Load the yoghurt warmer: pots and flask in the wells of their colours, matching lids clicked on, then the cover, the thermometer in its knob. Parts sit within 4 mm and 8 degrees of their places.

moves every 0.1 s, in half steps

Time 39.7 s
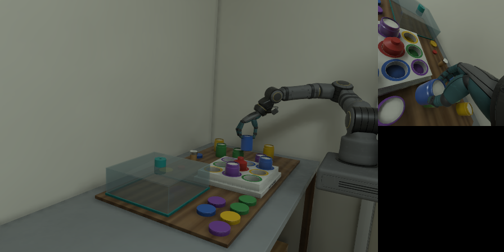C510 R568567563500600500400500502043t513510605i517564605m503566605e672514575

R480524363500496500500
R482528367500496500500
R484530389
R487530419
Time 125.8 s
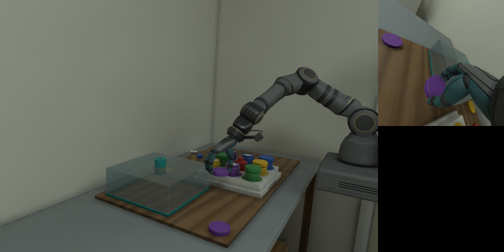C510 R529576480500600500403500475050t513509605i518571605m503571605e611503532

R537458639500520500500e572444566
R539474646500520500500e573452562
R541484647501520498500e573460556
R540488649501520498500e573466553
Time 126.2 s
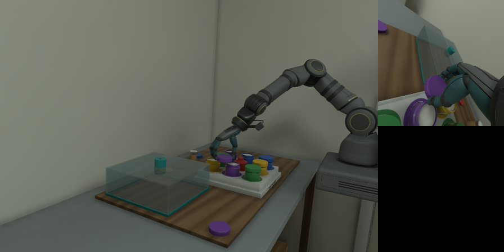C510 R534572499499600500401499484050t513509605i518571605m503571605e623495542

R541490647500522497500e572474548
R540490649500522500500e571478547
R540492649500522500500
R538492647500520500500
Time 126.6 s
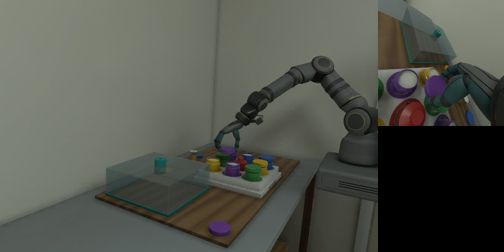C510 R541571524499600500400499497050t513509605i518571605m503571605e634491549

R539496646501520498500
R538496642501520498500
R534500621501518498500
R525504594500514500500e535510527
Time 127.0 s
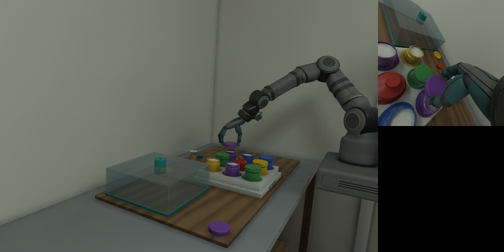C510 R547570544500600500400500507050t513509605i518571605m503571605e643490554

R516510558
R507512532
R502510513500502500500
hold
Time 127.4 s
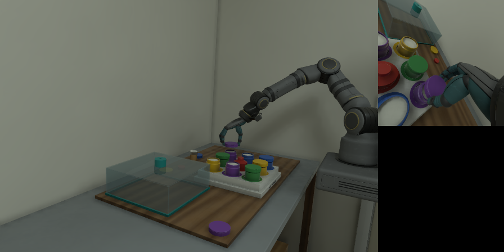C510 R548572550500600500400500510050t513509605i518571605m503571605e646492557

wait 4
R500500500
R501500498
hold
hold
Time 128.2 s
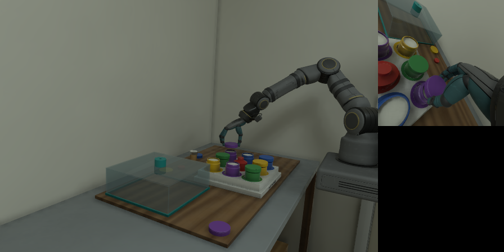C510 R548572550500600500400500510050t513509605i518571605m503571605e645491557

hold
hold
R500512500499500504500t505544484i499469492m500483496
R502524501499500507500t505545484i499468492
R502534501499500507500
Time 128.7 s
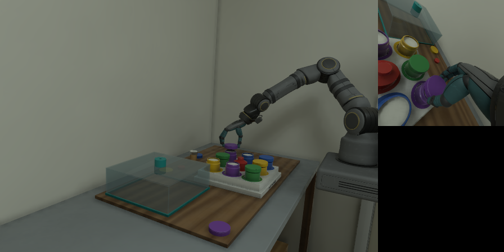C510 R548574550498600500401498510050t513509605i517571605m503570605e645491556

R502536501m501483496
R502532501
R502530501
R500528500
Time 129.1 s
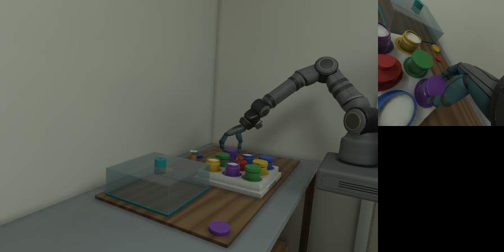C510 R548579550496600500401496510049t513509605i517571605m503570605e643491555

R500526500
R500524500
R502522501
R502522501
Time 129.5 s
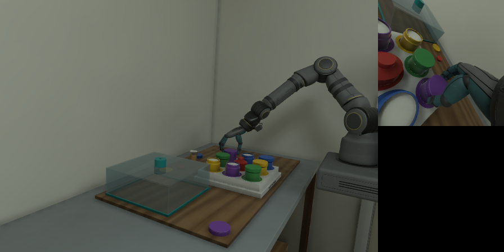C510 R548581550495600500401496510049t514509605i517571605m504571605e641491554

R502518501
R502506501498500499500
R502494501
R502484501
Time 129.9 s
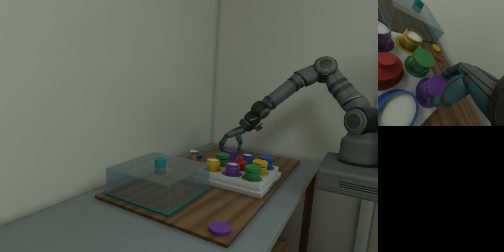C510 R548581550496600500401496510049t514509605i517571605m504571605e641491554

R502476501
R500476500
hold
R500490500t503546483
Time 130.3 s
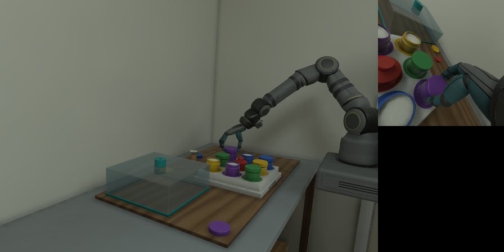C510 R548578550496600499401496510049t514509605i517571605m504570605e643491555

hold
hold
hold
R502506501
R499516502t502536490i500476495m500487497
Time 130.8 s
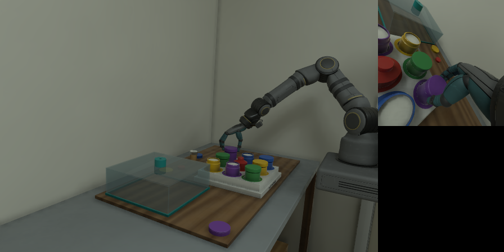C510 R548578550496600499401496510049t514509605i517571605m504570605e643491555

R499518502t500513499i500492500m500496500
R499514502t500499500i500501500m500501500
Rt500499500i500501500m500501500
R502500501t500499500i500502500m500502500
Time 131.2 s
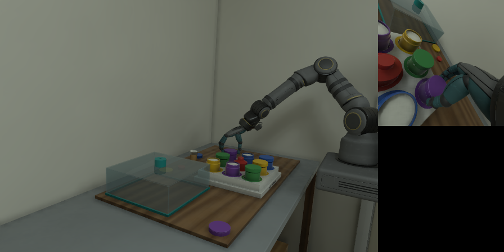C510 R548580550496600499401496510054t514506605i517573605m503572605e642491554

R502482501t500499500i500502500m500502500
R502464501t500496499i500505500m500505500
R502450501t499489499i500510500m500510500
R500446500t499492499i501508500m500507500
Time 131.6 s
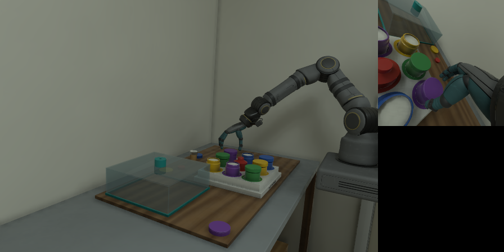C510 R548575550496600499401496510068t513499604i517580605m503579606e644490555

R500460500t499497500i501503500m500503500
R500476500i501498500m500498500
Rt500503501i500497500
hold
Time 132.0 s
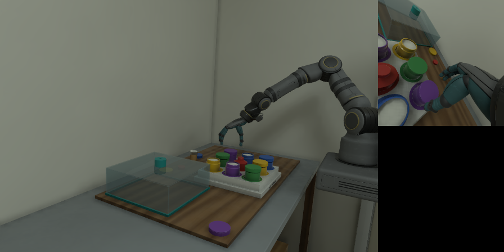C510 R548571550496600499401496510069t513498604i518580605m503579606e646490555

Ri500499500
hold
B500501500
B504508500
B511521500
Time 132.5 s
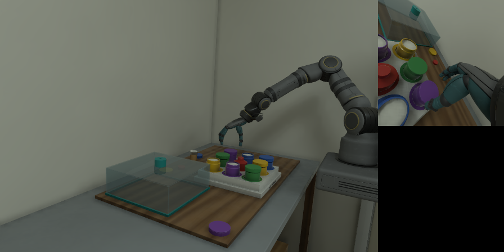C510 R548571549496600499401496510067t513500605i518579605m503579606e645490554

B518535499
B524545499
B526550499
B526549499
